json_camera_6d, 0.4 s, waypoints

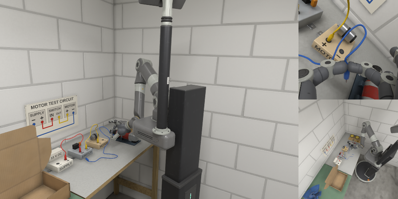R -296 260 1507, -79 39 47, 7 -71 70, 0, tips 0 -14 158, 30 95 176, 0 8 160, -30 95 176. Base. Camera 1561, 3 -98 -22
{"arm": {"position": [-0.296, 0.260, 1.507], "rotation": [-0.604, -0.585, -0.540, 0.066, -0.713, 0.698], "gripper": 0.000, "thumb": [0.000, -0.014, 0.158], "index": [0.030, 0.095, 0.176], "middle": [0.000, 0.008, 0.160], "ring": [-0.030, 0.095, 0.176]}, "base": [0.000, 0.000, 0.000]}

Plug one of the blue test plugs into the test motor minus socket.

{"arm": {"position": [-0.299, 0.248, 1.502], "rotation": [-0.282, -0.869, -0.406, 0.295, -0.481, 0.826], "gripper": 0.000, "thumb": [0.000, 0.005, 0.145], "index": [0.030, 0.095, 0.175], "middle": [0.000, -0.021, 0.138], "ring": [-0.030, 0.095, 0.176]}, "base": [0.000, 0.000, 0.000]}
